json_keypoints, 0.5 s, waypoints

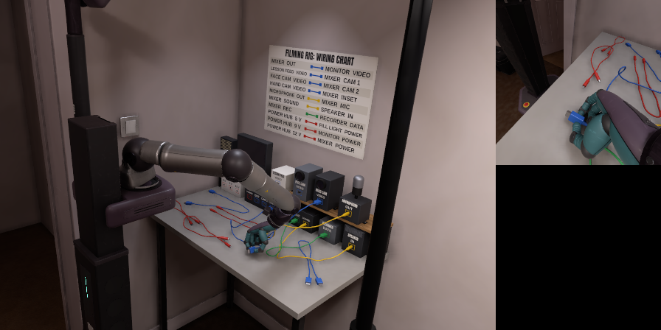R 377 -249 15, -39 -19 -90, -12 98 -16, 0, tips 19 34 107, 19 54 109, 7 43 63, -10 41 57, -20 38 54. Base. Camera -594 -1186 858, 66 67 -34, 72 -69 5
{"arm": {"points": [424.0, -226.2, 123.4, 378.3, -259.1, 17.0, 375.8, -239.5, 13.8], "thumb": [18.9, 34.2, 107.3], "index": [18.7, 53.9, 108.7], "middle": [6.8, 43.4, 63.1], "ring": [-9.7, 41.4, 57.3], "little": [-20.3, 37.6, 54.2]}, "base": [0.0, 0.0, 0.000]}

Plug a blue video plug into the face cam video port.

{"arm": {"points": [415.9, -162.4, 103.8, 384.4, -246.6, 23.7, 378.7, -231.2, 12.3], "thumb": [21.0, 57.6, 88.3], "index": [26.2, 25.2, 82.3], "middle": [6.7, 43.5, 63.0], "ring": [-10.0, 41.0, 57.3], "little": [-19.6, 37.5, 54.5]}}
